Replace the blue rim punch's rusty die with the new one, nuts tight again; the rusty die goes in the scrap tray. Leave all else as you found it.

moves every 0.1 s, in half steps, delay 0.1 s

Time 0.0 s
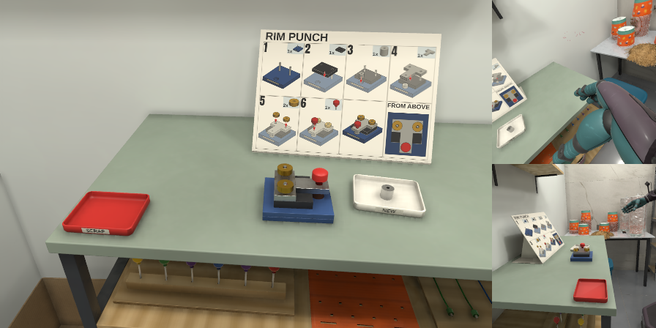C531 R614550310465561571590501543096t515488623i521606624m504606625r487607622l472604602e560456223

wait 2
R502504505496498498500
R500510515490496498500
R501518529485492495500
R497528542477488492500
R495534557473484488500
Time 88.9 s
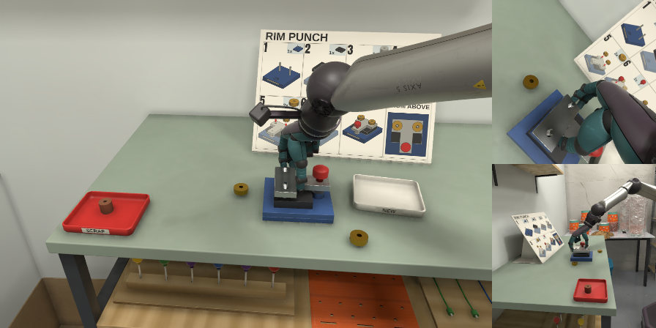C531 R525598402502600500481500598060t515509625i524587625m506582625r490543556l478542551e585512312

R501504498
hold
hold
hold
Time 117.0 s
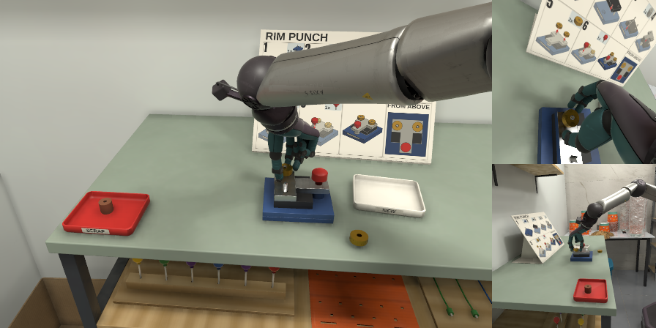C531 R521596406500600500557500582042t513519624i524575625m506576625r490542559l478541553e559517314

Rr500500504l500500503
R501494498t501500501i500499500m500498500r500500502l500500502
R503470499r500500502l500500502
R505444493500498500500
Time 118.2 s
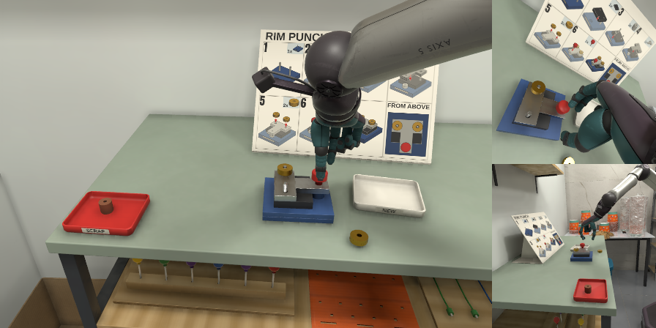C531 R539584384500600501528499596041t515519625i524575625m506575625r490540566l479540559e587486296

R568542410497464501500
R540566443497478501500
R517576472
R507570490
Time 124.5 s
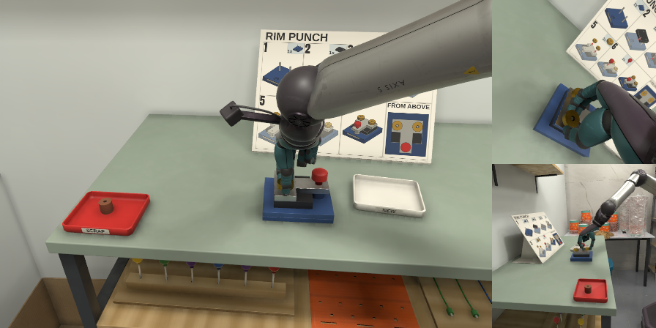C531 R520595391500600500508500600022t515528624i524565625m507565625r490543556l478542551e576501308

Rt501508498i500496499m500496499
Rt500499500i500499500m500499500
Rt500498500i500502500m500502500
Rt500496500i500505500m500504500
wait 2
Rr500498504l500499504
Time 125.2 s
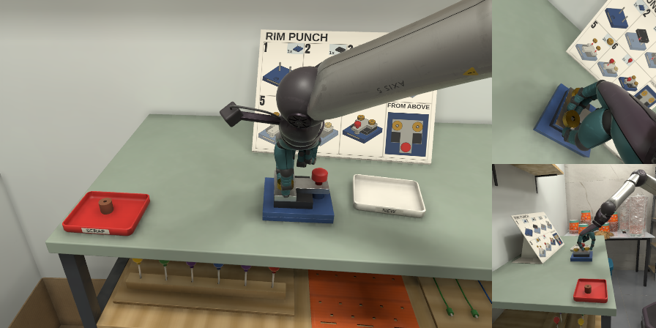C531 R520595392500600500508500600031t515523624i524570626m507569625r490543556l478542551e576501308

Rr500499503l500499503
R489498500t500501500r500498507l501498506
R466498503r500499504l500500503
R457500494r500500504l500500503
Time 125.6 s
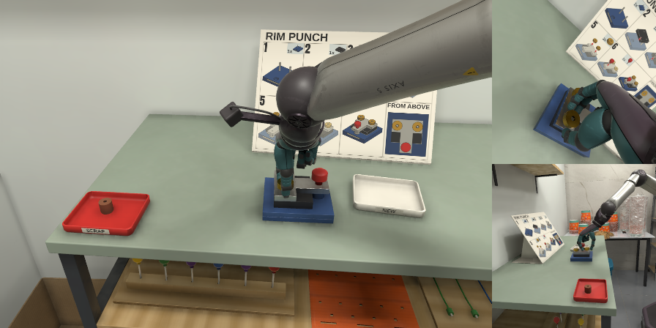C531 R519595392500600500508500600031t515523624i524570626m507569625r490541561l478540555e574501309

R463500475r500500502l500500502
R495498467r500500502
R531496474500500500500
R560498483r500500502l501500501
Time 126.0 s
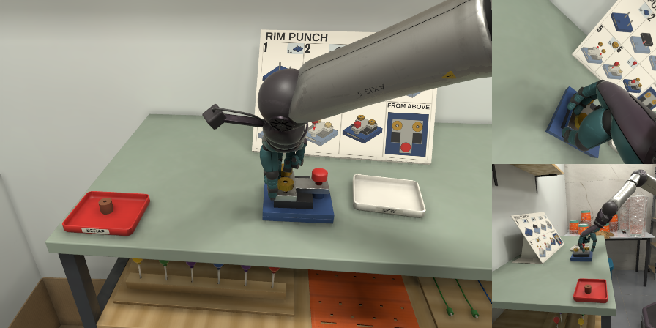C531 R514595389500600501508499600032t515524624i524570626m507572626r490541564l478540558e573500308

R578500486m498495499r500499501
R575500494m497490498r500499501
R552502512i498494499m498488497l500499501
R501500527i497489499m500497499
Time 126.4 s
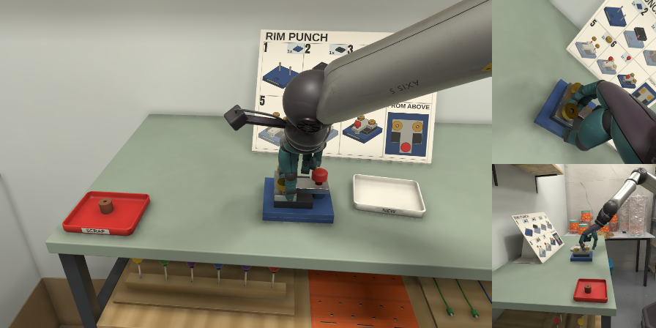C531 R524595388500600501508499600035t515524624i525578626m506570625r490540566l479540559e579497306

R437500529i499493499m501501500
R411500509i500499500
R426500479
R475496467i500502500
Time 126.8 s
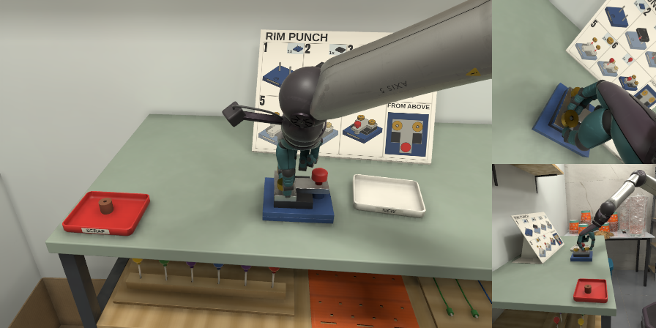C531 R516596392500600500508500600030t515524624i523568625m507569625r490540566l479539560e573502309

R527496473
R560498483
R578500486m498495499
R574500496m497489498
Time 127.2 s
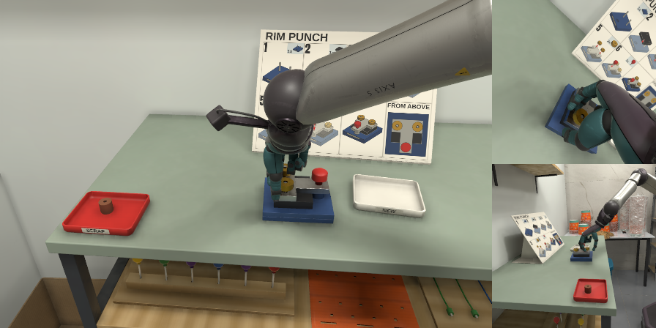C531 R518595388500600501507499600036t515524624i524572625m508580627r490540566l479539560e576498307

R553502513i499494499m498487497
R502500525i498488499m500496499
R437500529i499492499m500501500
R411500509i500499500
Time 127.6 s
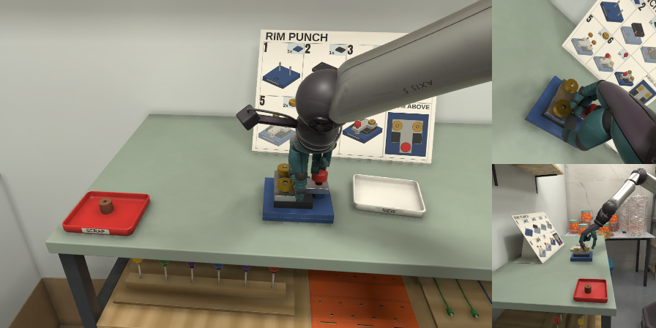C531 R524595391500600500508500600029t515524624i524569625m506567625r490540566l479539560e578500308

R428500479
R478496466i500502500
R527496473m501500500
R560498483
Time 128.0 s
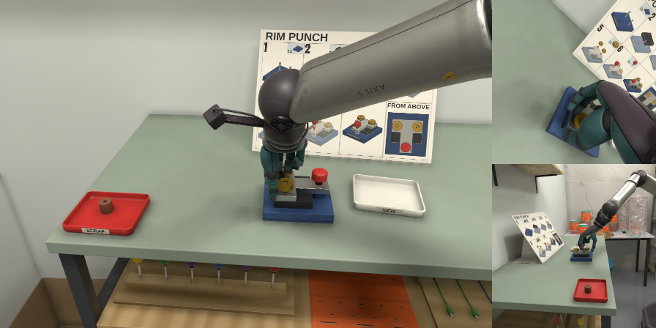C531 R514595389500600500508500600032t515524624i524569625m506574626r490540566l479539560e573500308

R578500486
R574500496m498489498
R554502511m498487497
R502500525i498489499m499495499
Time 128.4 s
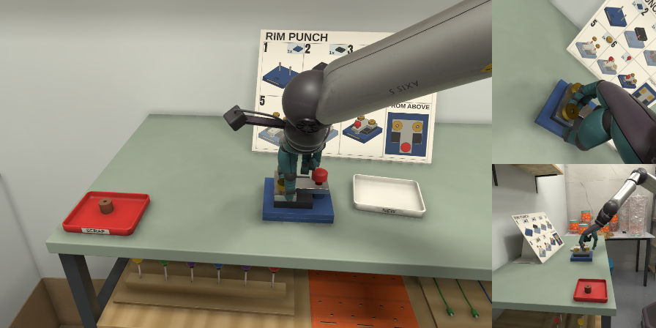C531 R524595388500600500508500600035t515524624i525578626m507570625r490540566l479539560e580498306

R437500529i499492499m500501500
R411500509i500499500
R427500481
R478496466
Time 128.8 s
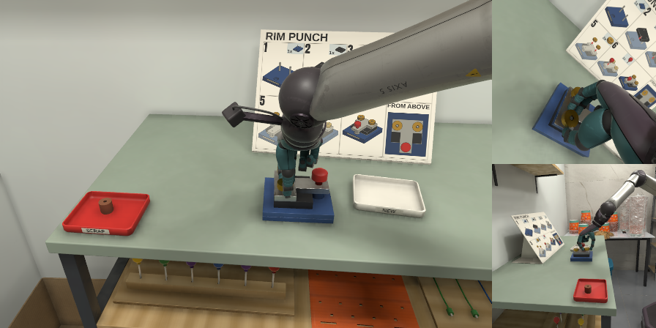C531 R516596392500600500508500600030t515524624i523568625m506569625r490540566l479539560e573502309

R527496473
R560498483i500501500
R578500486
R574500496m497489498
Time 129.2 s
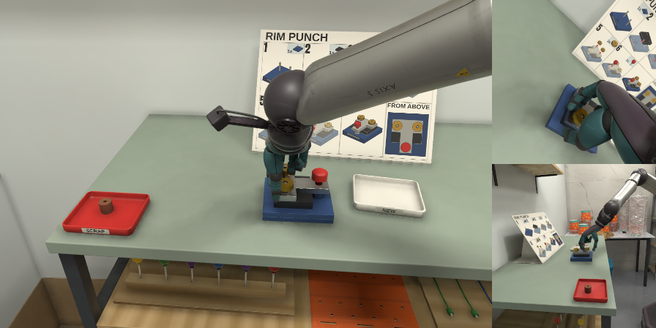C531 R518595388500600501507499600036t515524624i524571625m508580627r490540566l479539560e577499307

R554502511m498487497
R502500525i498488499m499495499
R437500529i499492499m500501500
R413500510i500498500
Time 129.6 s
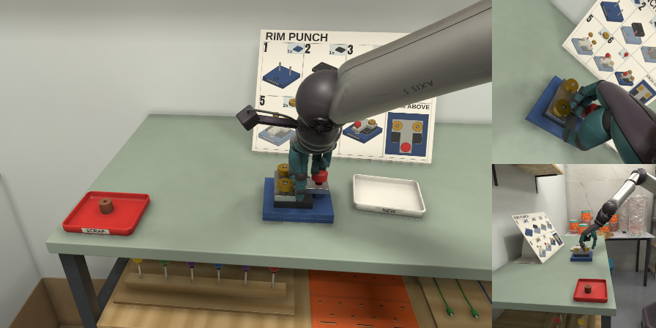C531 R524595390500600500508500600029t515524624i524569625m506567624r490540566l479539560e578500308

R427500481i500501500m501502501
R478496466
R525496472e510476487
R558498482
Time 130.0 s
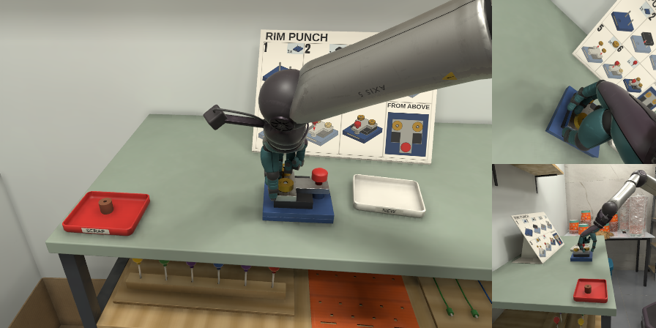C531 R514595389500600500508500600032t515524624i524569625m507573626r490540566l479539560e573500308

R578500486
R574500496m497489497
R556502512m498486496
R504500526i498489499m499495499
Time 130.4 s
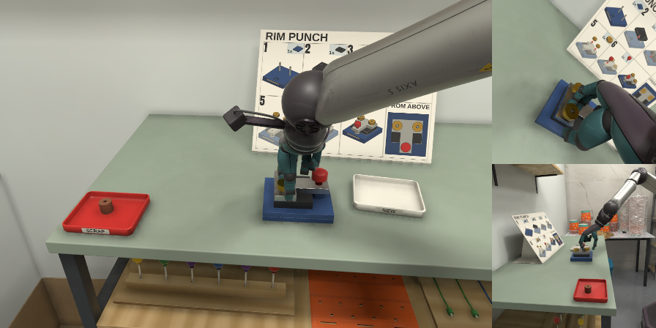C531 R524595388500600501508499600035t515524624i525578626m506570625r490540566l479539560e579497306

R438500527i499492499m500501500
R411500509i500498500m501503501
R426500480i500501500
R477498468
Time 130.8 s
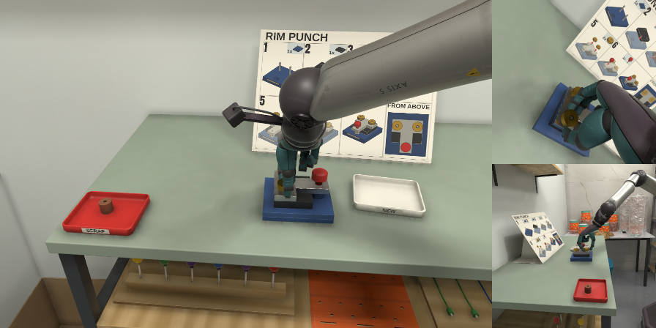C531 R516596392500600500508500600030t515524624i524568625m506570625r490540566l479539560e572502309

R527496473
R560498483
R578500486m498495499
R577500494m497489498
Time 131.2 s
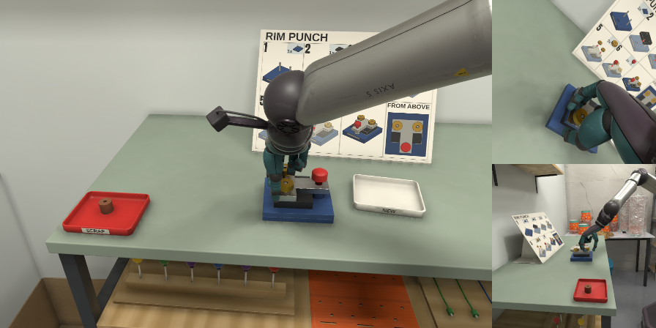C531 R518595388500600501507499600036t515524624i524571625m508580627r490540566l479539560e576498307

R556502512m498487497
R502500525i497488499m500495499
R437500529i499492499m500501500
R410500511i500499500
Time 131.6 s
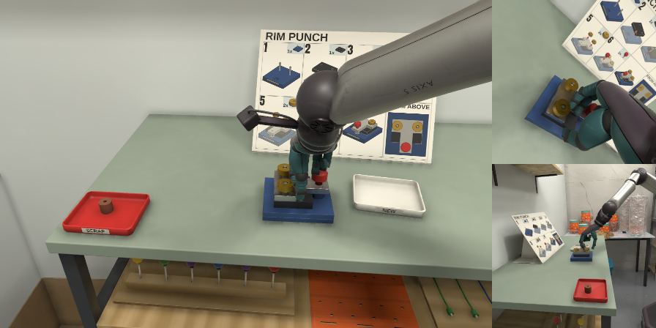C531 R525596390500600500508500600029t515524624i523569625m506567625r490540566l479539560e577500308

R426500480
R478496466
R527496473i500501500
R560498483m500498500
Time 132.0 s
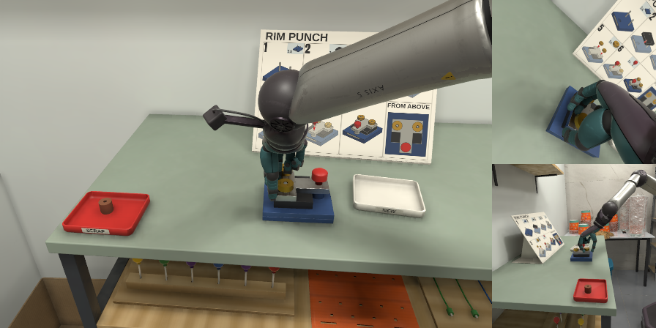C531 R514596389500600500508500600032t515524624i524569625m506574626r490540566l479539560e573500308

R578500486
R573500493m498488498
R552502510m499487497
R512500523i498488499m500496499
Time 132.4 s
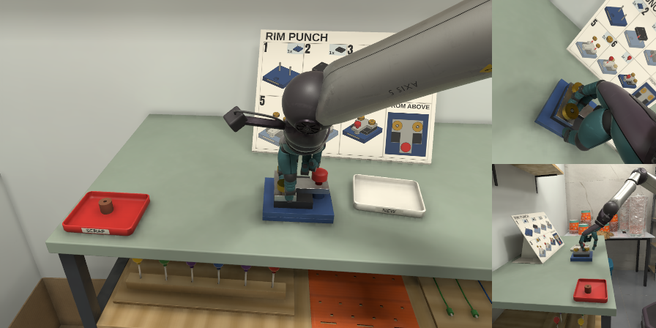C531 R524596388500600501508500600035t515524624i525578626m506570626r490540566l479539560e579497306

R472500523i499491499m500501500
R459500513i500498500
R468498503i500501500m500502500
hold
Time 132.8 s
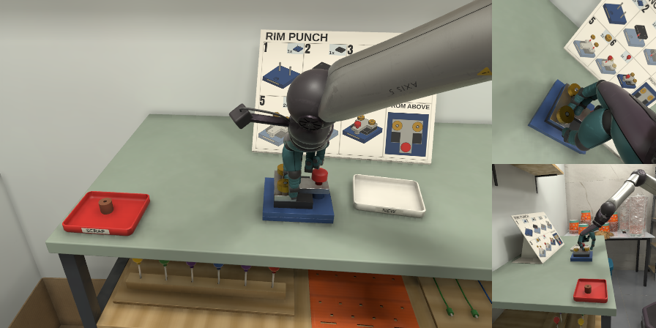C531 R521596391500600500508500600030t515524624i524569625m506569625r490540566l479539560e576501308

Ri500501500
R501498498
hold
R496498498
R478498501
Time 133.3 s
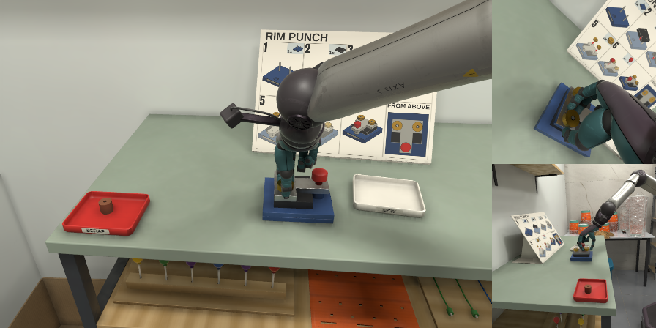C531 R520596391500600500508500600030t515524624i524570625m506570625r490540566l479539560e575501308

R458498501
R458498486
R476498470
R514496469
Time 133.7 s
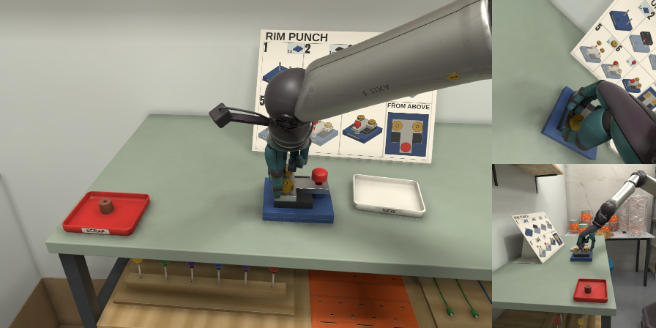C531 R514596391500600500508500600030t515524624i524570625m506570625r490540566l479539560e572502309

R546496479
R570500485
R582500488m499492499
R565502502m499487498
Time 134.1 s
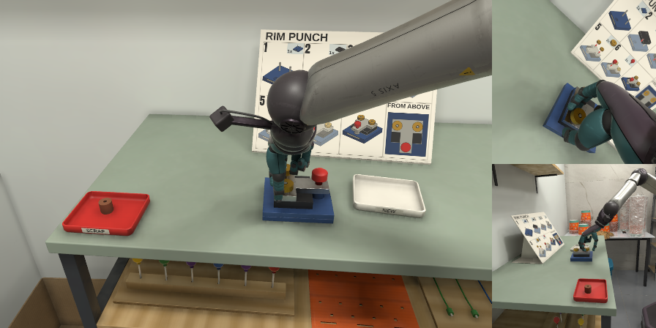C531 R519595388499600501507499600038t515524624i525575626m507579627r490540566l479539560e577498307

R533502519i498490499
R468500528i498489498m500499499
R418500523i500497499m500502500
R413500494i500501500
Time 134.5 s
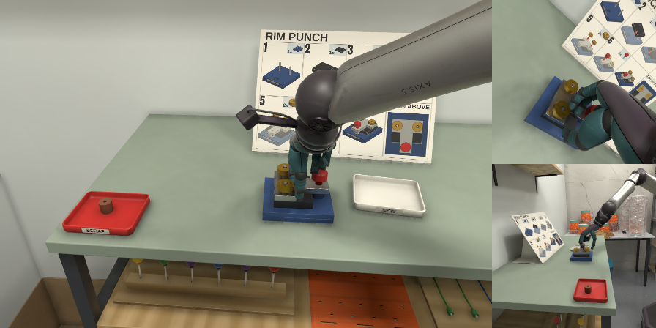C531 R523596391500600500508500600029t515524624i523568625m506568625r490540566l479539560e576501308

R447498470
R503496469e497478488
R545496478
R570498485
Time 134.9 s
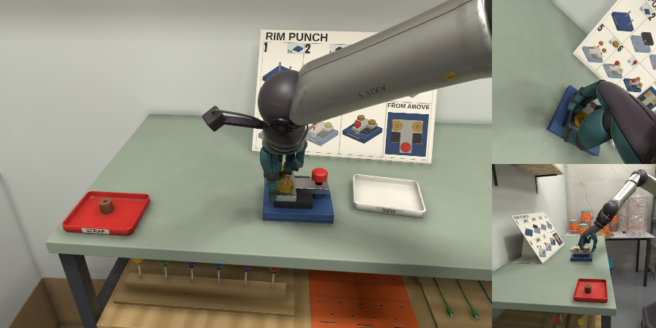C531 R514596388500600500508500600033t515524624i524570625m507575626r490540566l479539560e573500308

R582500488m498491498
R565502502m498487497
R535502520i498490499m499489497
R470500528i498489499m500499500
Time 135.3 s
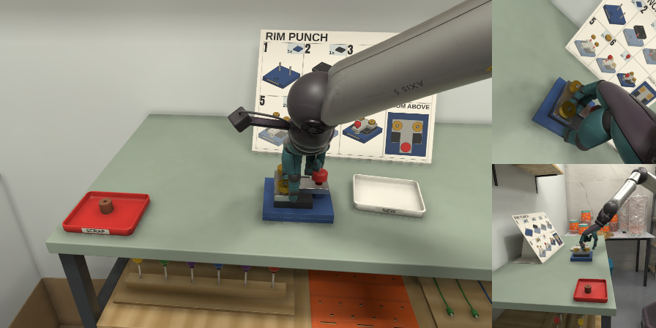C531 R525596388500600500508500600032t515524624i524575626m506568625r490540566l479539560e579498306

R418500523i499496500m500502501
R413500494i500501500m500504501
R447498470
R503496469
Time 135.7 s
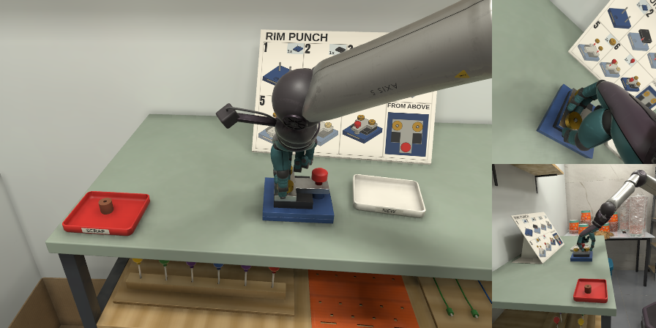C531 R515596391500600500508500600030t515524624i523569625m506570625r490540566l479539560e572501309

R545496478
R570498485m500495499
R581500490m499490498
R565500502m498487497
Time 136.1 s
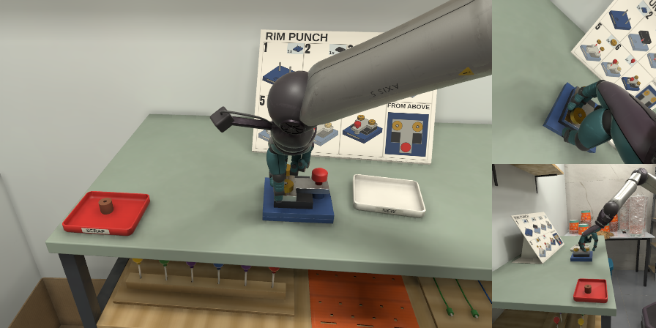C531 R519596388499600501507499600038t515524624i525576626m507579627r490540566l479539560e577498306

R533502519i497490499m499490497
R470500528i498488499m500499500
R418500523i499496499m500502501
R415500495i501500500m500503501
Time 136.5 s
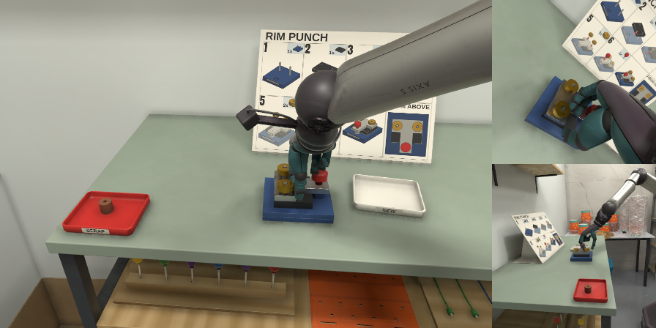C531 R523596391500600500508500600029t515524624i523568625m506567624r490540566l479539560e576501308

R447498470
R504496467i500502500
R545496478i500501500
R570498485
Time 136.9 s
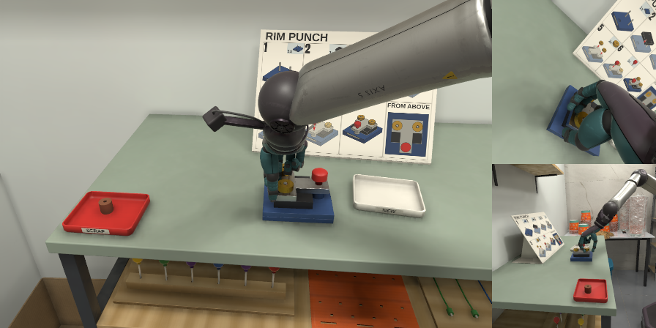C531 R514596388500600500508500600033t515524624i524569625m507576626r490540566l479539560e573500308

R581500490m499490498
R565500502m499487497
R533502519i497490499m500490498
R470500528i497488499m500499500
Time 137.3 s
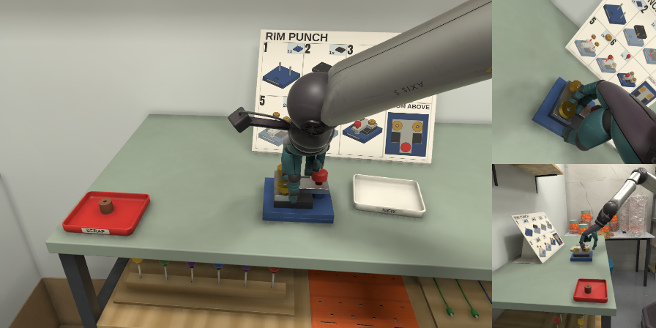C531 R525596388500600500508500600032t515524624i525575626m506568625r490540566l479539560e579498306

R418500523i499496500m500502501
R415500495i500501500m500503501
R447498470
R504498467m500501500
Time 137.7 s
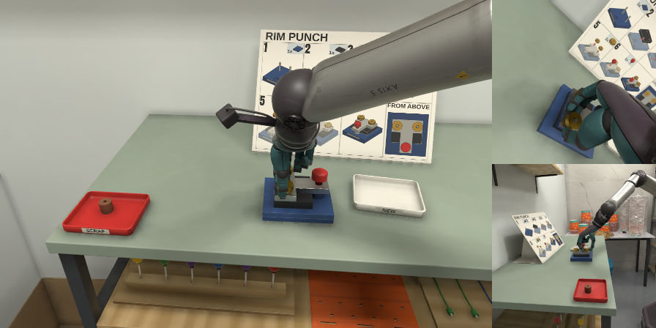C531 R515596391500600500508500600030t515524624i523569625m506570625r490540566l479539560e572502309

R545496478
R570500485
R581500490m498491498
R565502502m498487497
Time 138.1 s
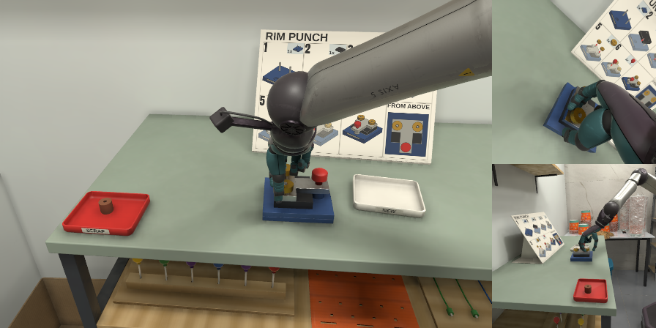C531 R519596388499600501507499600038t515524624i525576626m507579627r490540566l479539560e577498307

R535500520i498490499m499489497
R470500528i498488499m500499500
R418498523i500496500m500502501
R413500494i500501500
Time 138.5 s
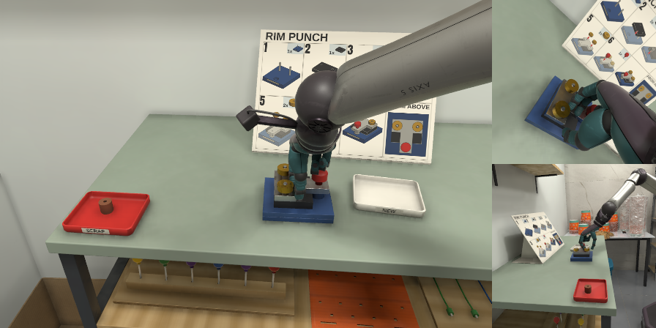C531 R523596391500600500508500600029t515524624i523568625m506567625r490540566l479539560e576501308

R447498470e461494498
R503498469m500501500
R545496478
R570500485m500496499
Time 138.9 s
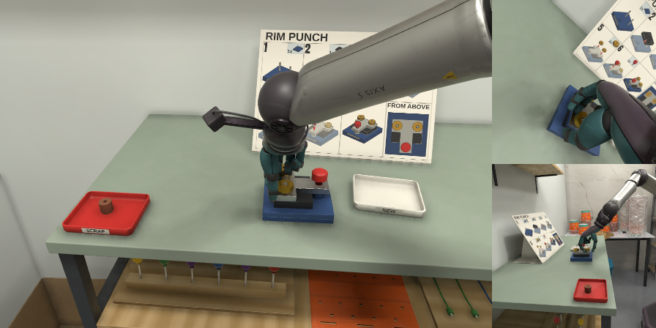C531 R514596388500600500508500600034t515524624i524570625m507576627r490540566l479539560e572499308

R584500489m498491498
R568502504m498486497
R541502520i497492499m498486496
R473500527i497488499m500497499
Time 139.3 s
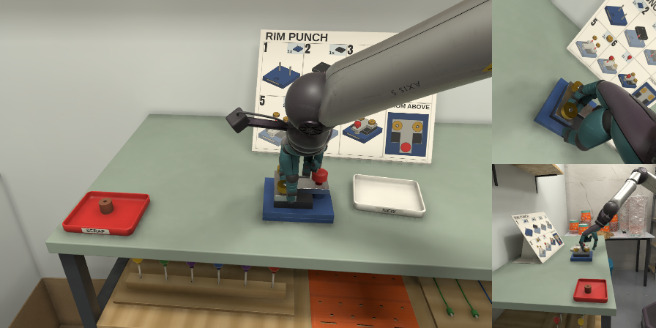C531 R525596388500600500508500600033t515524624i524575626m506569625r490540566l479539560e579498306

R418500523i499496500m500502501
R415500495i501500500
R447498470i501501500m500502501
R504496467m500501500
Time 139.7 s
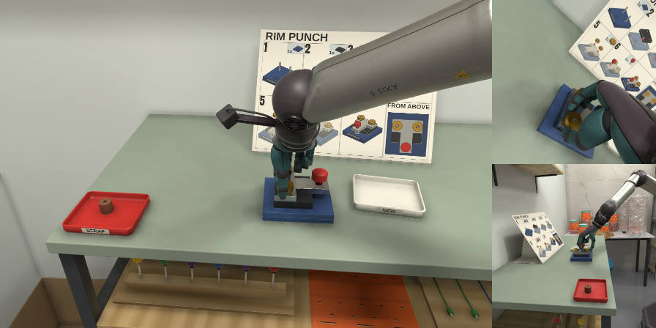C531 R515596391500600500508500600030t515524624i524569625m506570625r490540566l479539560e571501309

R545496478
R568500484
R581500490m498491498
R565502502m498486497
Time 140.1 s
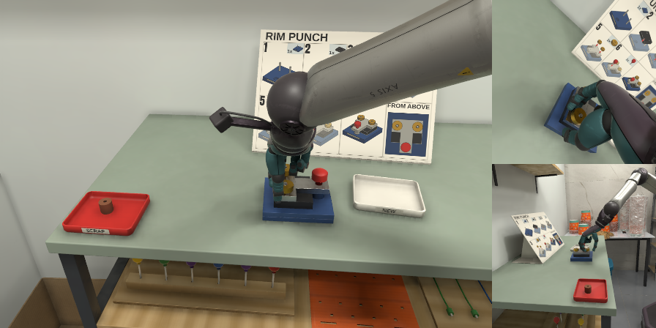C531 R518596388499600501507499600037t515524624i526572626m508581627r490540566l479539560e576498307

R549502522m498483496
R501500522i496489498m500493498
R463498519i498494499m500501501
R460500506i500499500m500504502
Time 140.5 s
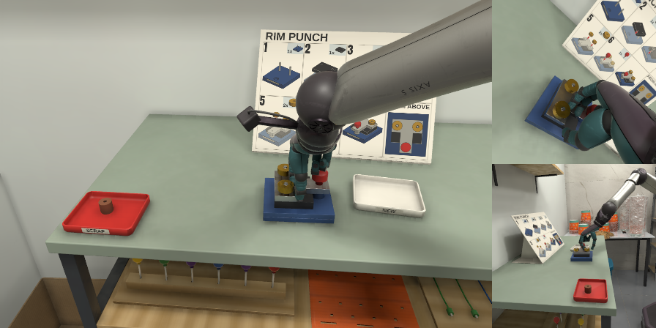C531 R524596391500600500508500600028t515524624i524569625m506566624r490540566l479539560e577500307

R476498500
Ri501501500m500502500
R501498498i500501500
hold
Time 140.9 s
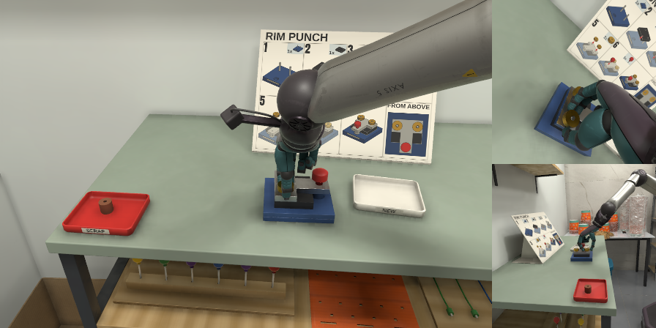C531 R520596391500600500508500600030t515524624i524569625m506570625r490540566l479539560e575501308

hold
Rt500505500i500496500m500495500
hold
Rt500505500i500496500
Rt500501500i499500500m501500500
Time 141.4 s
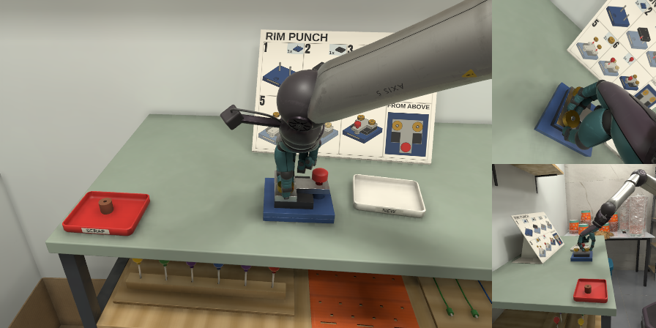C531 R520596391500600500508500600025t515527625i524567625m506566625r490540566l479539560e575501308

Rt501506498i500498499m500498499l500500499
Rt501512497i499495499m500495498r500500497l501500498
Rt502515496i499493499m499493498l501500497
Rr500500497
Rt502515496i499493498m500493498r500500497l501500497
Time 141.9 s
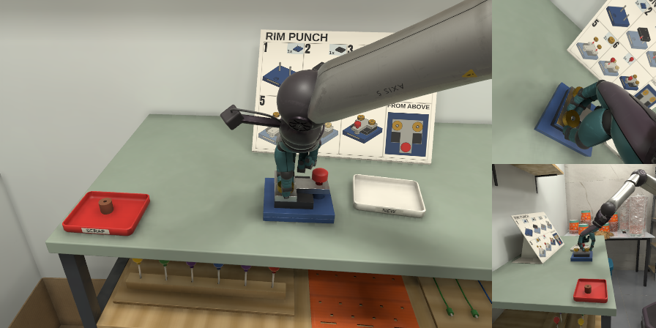C531 R520596391500600500508500600023t515528624i523566626m506565625r490540563l479539557e575501308

Rr500500497
Rr500500497l500501498
Rr500500497l500500498
hold
Rr500501498l500501498
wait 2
